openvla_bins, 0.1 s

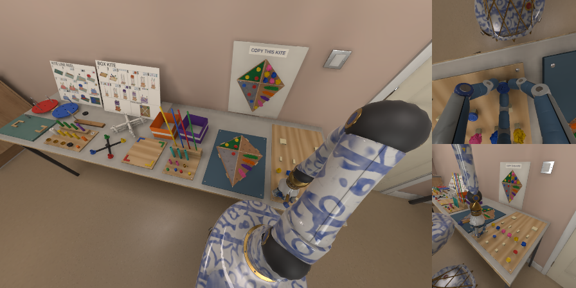R 334 261 745, 0 60 80, -56 -66 50, 20, tips 0 -19 146, 15 8 146, -16 9 146. Base. Camera 1520, 0 -60 -80

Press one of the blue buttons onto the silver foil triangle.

128 125 124 128 128 128 9 128 128 128 128 128 128 128 128 128 128 128 128
